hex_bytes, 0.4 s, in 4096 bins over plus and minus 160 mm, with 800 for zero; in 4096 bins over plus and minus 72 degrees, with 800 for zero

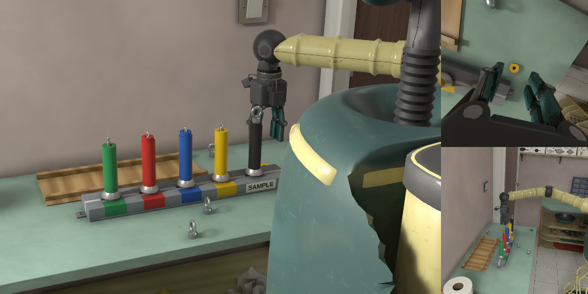R 130 613 1579, 0 100 -1, 89 0 46, 51. Base. Camera 709, 1 38 92, 100 -2 0

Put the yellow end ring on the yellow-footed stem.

8088099D97F88028668A4800800800
